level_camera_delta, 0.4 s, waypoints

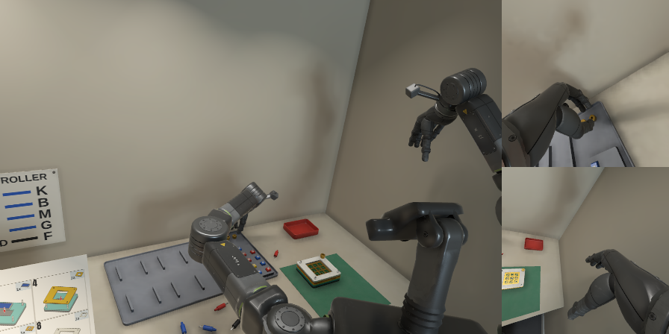R 498 305 945, 0 100 0, 14 0 99, 96, tips 15 -12 123, 21 106 124, 4 106 125, -13 107 122, -28 104 102. L 23 753 1164, 0 100 0, 52 0 -86, 21, tips 15 -29 124, 23 -65 126, 6 -65 125, -10 -40 66, -21 -39 60. Base. Camera 1599, 4 39 92, 99 -10 0

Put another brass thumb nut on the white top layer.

R500500500500500500500 L496517496500521500500t500500500i500499500m500500500r500500500l500500500 B500500500
